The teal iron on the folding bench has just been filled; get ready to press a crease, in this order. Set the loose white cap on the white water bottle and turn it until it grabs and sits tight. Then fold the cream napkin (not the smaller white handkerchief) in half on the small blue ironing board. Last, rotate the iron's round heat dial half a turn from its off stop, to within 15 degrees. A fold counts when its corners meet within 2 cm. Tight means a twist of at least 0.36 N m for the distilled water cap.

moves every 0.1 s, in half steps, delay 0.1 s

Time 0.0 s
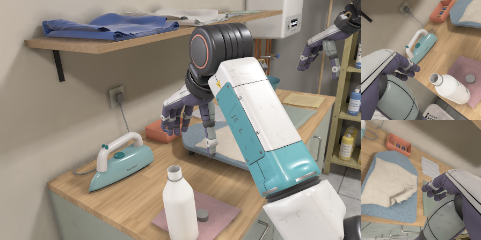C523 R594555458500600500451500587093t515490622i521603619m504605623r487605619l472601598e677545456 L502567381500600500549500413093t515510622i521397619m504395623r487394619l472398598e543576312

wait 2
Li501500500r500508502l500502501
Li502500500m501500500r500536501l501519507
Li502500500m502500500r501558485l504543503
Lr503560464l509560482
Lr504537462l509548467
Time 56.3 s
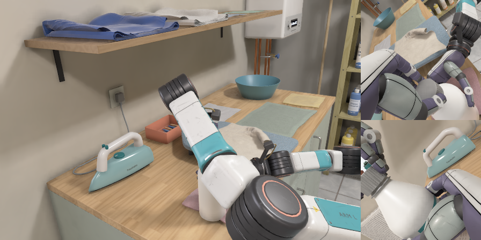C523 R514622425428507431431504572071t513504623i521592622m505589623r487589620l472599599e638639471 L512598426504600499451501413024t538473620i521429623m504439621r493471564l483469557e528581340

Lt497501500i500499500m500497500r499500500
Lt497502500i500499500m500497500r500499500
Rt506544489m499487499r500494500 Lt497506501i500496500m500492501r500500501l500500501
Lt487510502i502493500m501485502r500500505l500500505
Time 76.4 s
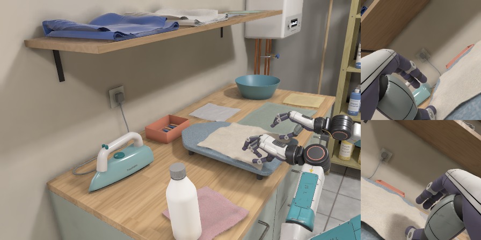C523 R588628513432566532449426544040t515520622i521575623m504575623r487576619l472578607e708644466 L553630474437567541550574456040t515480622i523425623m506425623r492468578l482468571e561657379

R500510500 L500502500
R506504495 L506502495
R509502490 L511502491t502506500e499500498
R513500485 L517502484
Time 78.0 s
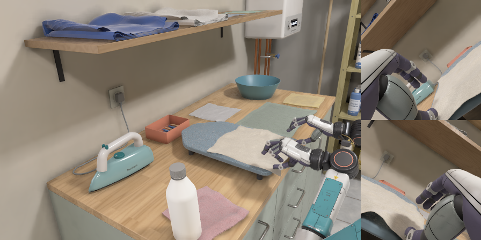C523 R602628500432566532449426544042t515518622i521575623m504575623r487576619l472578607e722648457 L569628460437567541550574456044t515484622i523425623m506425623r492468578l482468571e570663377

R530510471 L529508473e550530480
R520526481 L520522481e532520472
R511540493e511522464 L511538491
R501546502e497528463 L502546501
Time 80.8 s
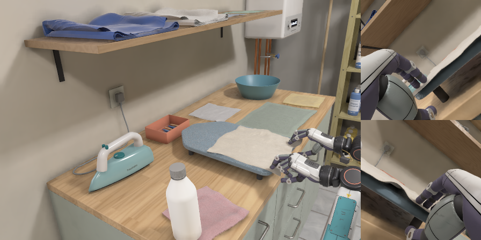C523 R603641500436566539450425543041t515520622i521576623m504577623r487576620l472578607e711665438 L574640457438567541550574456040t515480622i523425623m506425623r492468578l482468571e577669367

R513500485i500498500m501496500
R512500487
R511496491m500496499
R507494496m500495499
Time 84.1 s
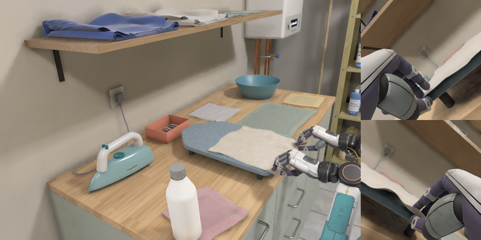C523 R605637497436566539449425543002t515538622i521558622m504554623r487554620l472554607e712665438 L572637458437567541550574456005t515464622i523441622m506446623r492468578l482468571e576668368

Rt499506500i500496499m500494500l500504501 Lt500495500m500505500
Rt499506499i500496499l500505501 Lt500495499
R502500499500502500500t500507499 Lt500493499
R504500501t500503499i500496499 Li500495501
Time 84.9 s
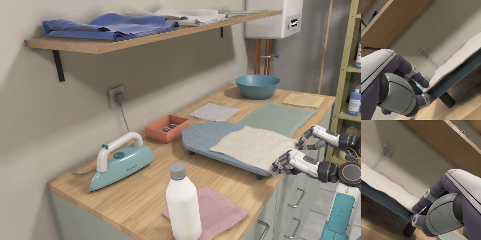C523 R605637497436566540450425544000t515539623i521553621m504549624r487548620l472559608e712665437 L572637457437566541550574456002t515460623i523436623m507449625r492468578l482468570e576668368

Rt501512496m500496498l500498500 Lt502475487r500501496l502501496
Rt502520491i499492497m500494496 Lt502477488m498516491r500501496l502501496
Rt503528486i499488495m501491495l500498500 L498500499r500501496l501501496
R502500501m501492495 L499500502r500501496l501501496
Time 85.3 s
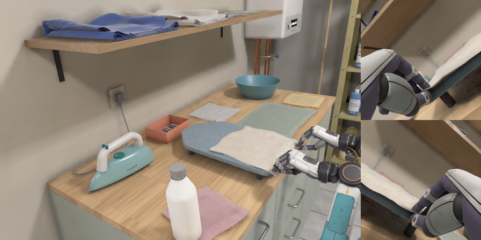C523 R605637497436566540450425543000t515541623i521553620m504548624r487548620l472558608e712665437 L572637457437566541550574456000t517456622i523443621m507449625r492470574l483469565e577668368

Ri498487495l500499500 Lr500501496l501500496
Rl500499500 Lr500501496
Ri497486494l500499500 Lr500501496
Rl500499500 L500500500r500501496l500500498
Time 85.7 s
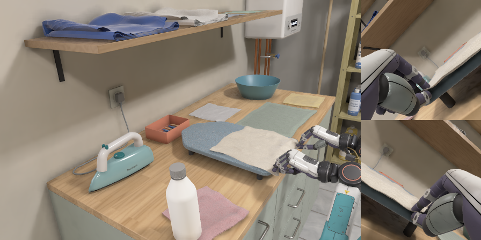C523 R605637497436566540450425544000t515544622i521553621m503547623r487548620l472556607e712665437 L572637458437566541550574456000t518455621i523442621m507449624r492471569l484470560e576668368

Rl500499500 Lr500500496
R500496500499500498500l500499500 L500496500498500499500l500499499
R498484501497500495500t504524488l500499500 L498486501494500494500r499500497l500499499
R494470505494498494500l500499500 L494470505489500488500r499500497e504490543
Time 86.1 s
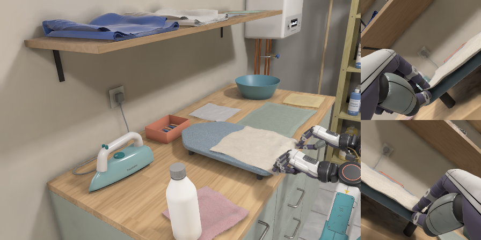C523 R605637497437567539449426544000t515544622i520553621m502547623r487548620l472555607e712665438 L572636458437567540550574456000t518455621i523442622m507450624r492471566l483470558e577668369

R491454508490498491500l500499500 L489452507484498483500e507482571
R491448508489500488500l500499500e479460569 L489446509484498478500e512476583
R492456506493500489500l500499500e490456566 L494456506485500481500t500480489
R497468503496500493500l500499500e494468546 L497468503489502488500
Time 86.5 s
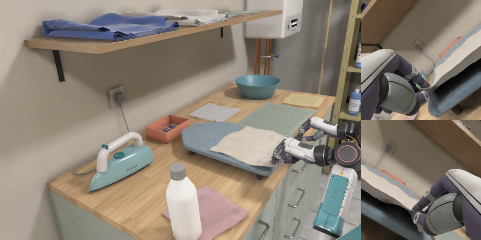C523 R604628498441573535444433548000t515545622i520554621m502548623r487548620l472554607e707660449 L570628459446578532559562449000t519454621i523442622m506451624r492471564l483469556e578665383

R501482498497500497500l500499500e496486520 L500482500
hold
Rl500499500 L498500499500498500500
hold
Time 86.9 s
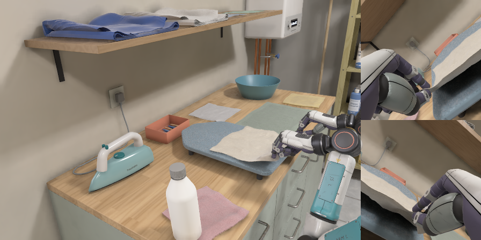C523 R604624499444576533442436550000t515545622i520554621m502548623r487548620l472553607e707655454 L571624459451582529562556445000t519454621i524442622m506452623r492471564l483469556e579662389

Rl500499500
hold
R499498502l500499500 L500498500
R494492506 L494492506499500498500
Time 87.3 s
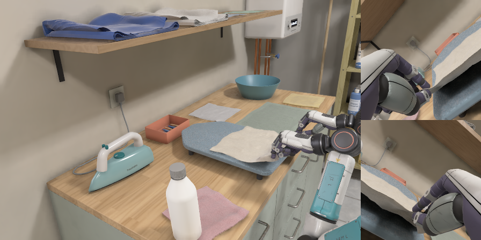C523 R603624499444576533442436550000t515545622i520554621m502548623r487548620l472552607e707655455 L570624459451582528562556446000t519454621i524442622m506452623r492471564l483469556e579662389

R487484515499502498500l500499500 L485484516497502495500
R475476526498502493500e481460549 L473474527496502493500
R464468537499502491500l500499500e477442562 L463468539493500488500
R458466548497502491500e468434563 L454466549492500485500
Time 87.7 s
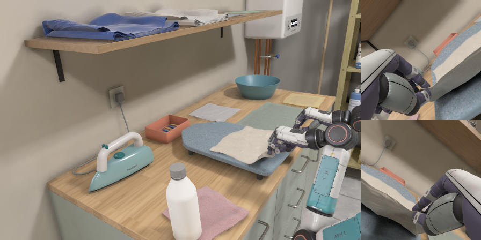C523 R599621503447578533440438551000t515545622i520554621m502548623r487548620l472551606e702648464 L566620464455585526565552444000t519454621i524441622m506452623r492471564l483469556e578657397

R451468552497502491500l500499500e457434558 L448468553492502485500
R445478556497502491500e459432552 L443478558492502485500
R445488556497502491500l501499500e465430546 L442490560494502486500
R449502556496502493500e467442534 L443504556493502488500
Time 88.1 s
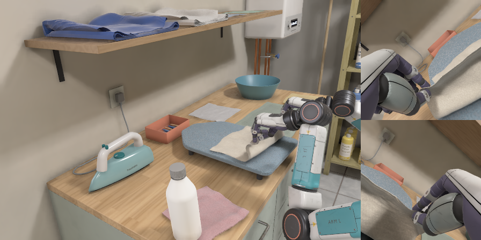C523 R589615514453582531437443553000t515545622i520554621m502548623r487548620l472550606e695636473 L556615475465591521569541440000t519454621i524441622m506452623r492471564l483469556e577649406

R453514552498502493500e468452524 L447514551493502488500
R456524547498502493500e468462515 L452524546495500488500
R459532544498502493500e466474508 L457532545497500491500e477482501
R464538541498502493500e470474508 L462540543497502491500e459480491
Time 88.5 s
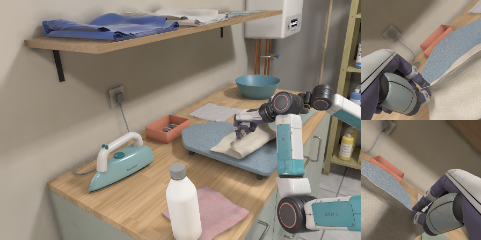C523 R579618525458586530435449556000t515545622i520554621m502548623r487548620l473549606e687625479 L544618486474595516573530438000t519454621i524441622m506452623r492471564l483469556e574643411

R466540536500502494500e472476508 L464540537495502490500e453478490
R472538531498502493500e473476506 L467540532495502490500e461478492
R477536526498502493500e474478504 L473538525495500490500e467482492
R481528519499502496500e477486501 L480532517497500491500e471482491
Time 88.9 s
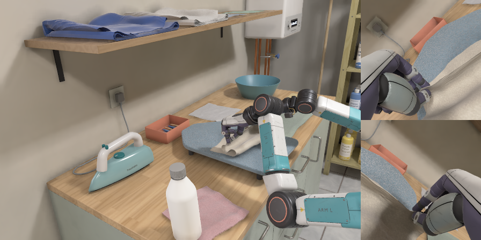C523 R571628535465589529432454558000t515545622i520554621m502548623r487548620l473549606e679618481 L536628496483598512574520436000t519453621i524441622m506452623r492471564l483469556e564637410

R486524510497502495500 L484526510496500493500e476486490
R490516505 L490518505497500495500e481488492
R494510505501500498500e493492502 L493512502499500496500e485494493
R499504502501500498500 L498506501
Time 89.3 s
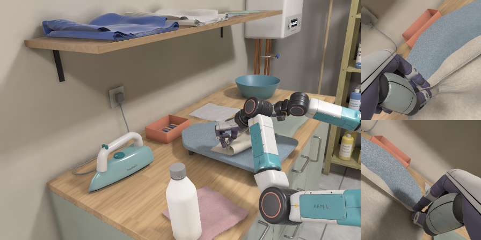C523 R568633537467590528432457559000t515545622i520554621m502548623r487548620l473549606e676617481 L534632498488599509575515435000t519453621i524441622m506453623r492471564l483469556e560635409

hold
R502500501
hold
hold
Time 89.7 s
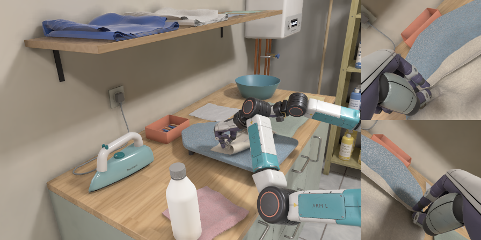C523 R568633538468591528431458559000t515545622i520554621m502548623r487548620l473549606e676616481 L533633498489599510575514435000t519453621i524441622m506453623r492471564l483469556e559634408

hold
hold
hold
R498498501t504522488m502493497l499500500 L496502499t499481490m498511494
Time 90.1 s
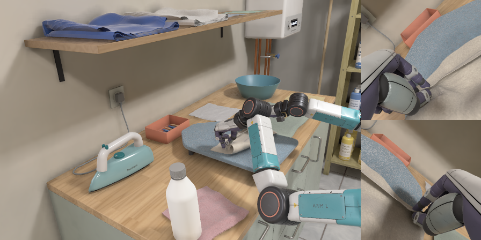C523 R569633537468591528432458559000t515545622i520554621m502548623r487548620l473549606e676616481 L534633498489599510575514435000t519453621i524441622m506453623r492471564l483469556e560634408

R494496505t502512493i500493498m501499499r499506501l498506501 L493502502t498491494i499502499m500502497r500500502l500500502
R492494506t501491499i501509501m501514501r499516502l497516502 L493502504t496511500i500492501m500485500r500499507l500500505
R494494506t500476501i500519502m500522501r499524500l499523502 L492502506t496525501i501485501m500476500r500498512l500499510
R494492505t500474501i500518502m501521500r500520499l501520500 L493500508t495529503i500485501m500477501
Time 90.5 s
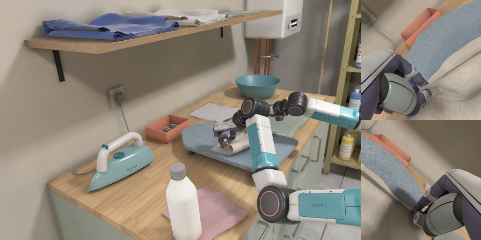C523 R567633538468591528431458559000t515544621i521556621m503551623r486555621l471556607e675615481 L533633499489599509575514435000t520453619i523439622m507451622r492471567l482469558e559634409

R494492505t500482501i500513500m501513499r501512498 L496496507i500491500m499483500r499498507l500499507
R497494503t500494500i500505499m501508499r501505499l501506499 Lt499507500m499492500l500499506
R498496499 L498496499t500501500m500497500
R501492498 L498486501
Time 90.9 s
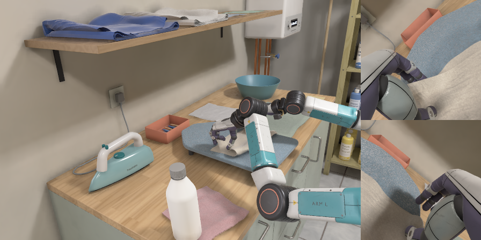C523 R566632540468591528431458559039t515520622i521575623m504574623r487575619l472576607e673614481 L531633500489599509575514435041t515481622i524425623m506425623r491469578l482468569e559633410

R503484497 L495472503
R506472495 L496464505e485470508
R509464490 L499460502e478466504
R517458484 L515460484e484480497
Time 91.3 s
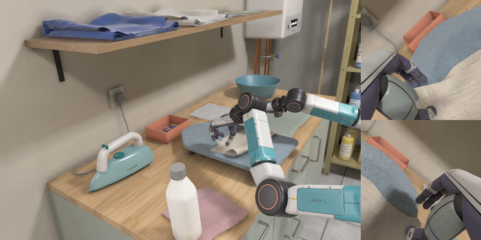C523 R567628539468591528431458559040t515520622i521575623m504575623r487575619l472577607e674612482 L531628501489599509575514435040t515480622i524425623m506425623r491468579l482468570e558629411

R527456475 L536462465
R538456464 L550462455
R545462457 L552468453
R542468465 L545474462
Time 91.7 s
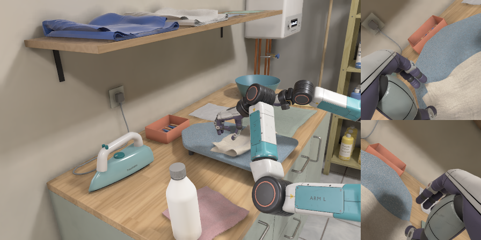C523 R572619533468590528431457559040t515520622i521575623m504575623r487575619l472577607e680610483 L537620495489599510575515435040t515480622i524425623m506425623r491468579l482468570e556627409

R533476475 L534480471
R517488486 L519490485
hold
hold
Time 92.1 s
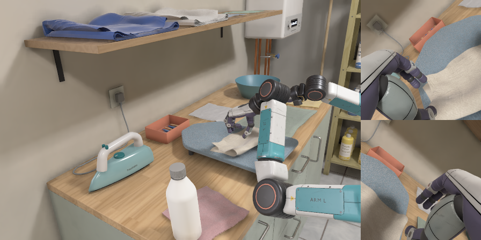C523 R579614528468591528432457559040t515520622i521575623m504575623r487575619l472577607e688609484 L544616488489599510575515435040t515480622i524425623m506425623r491468579l482468570e556629409

R499498498 L499498498
L499500498
L494506506503500505500
L488514519507500511500
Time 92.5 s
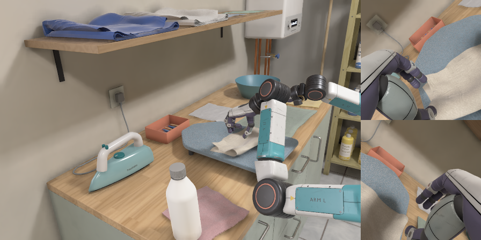C523 R579614528468591528431458559040t515520622i521575623m504575623r487575619l472577607e687609484 L544616488489599509575514435040t515480622i524425623m506425623r491468579l482468570e556629409

L480524531514500515500
L474532538517500520500
L472536542518500522500
L472534542519500520500
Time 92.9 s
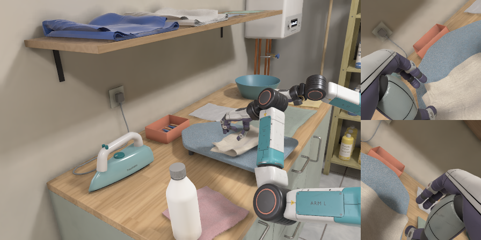C523 R579614528468591528431458559040t515520622i521575623m504575623r487575619l472577607e687609485 L539621495478596518573528437040t515480622i524425623m507425623r491468579l482468570e556632407

L476532537517502518500
L481530528514502515500
L490526514508500509500
R501498498 L497520503
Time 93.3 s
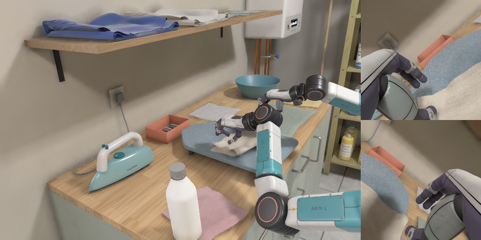C523 R579614528468591528431458559040t515520622i521575623m504575623r487575619l472577607e687609484 L534628504466589530567545441040t515480622i524425623m507425623r491468579l482468570e557637403

L500514500502500501500
L499508498
L499502491
L500500485e491502489
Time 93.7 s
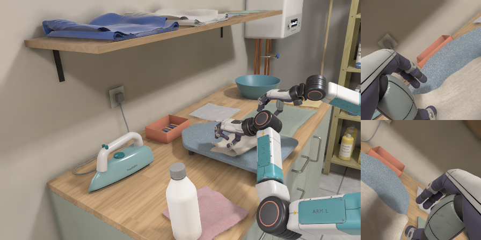C523 R579614528468591528431458559040t515520622i521575623m504575623r487575619l472577607e687609484 L533631505465588531566547442040t515480622i524425623m507425623r491468579l482468570e558639402

L501500482e490504486
L503500478e492506485
L505500478
L504498480
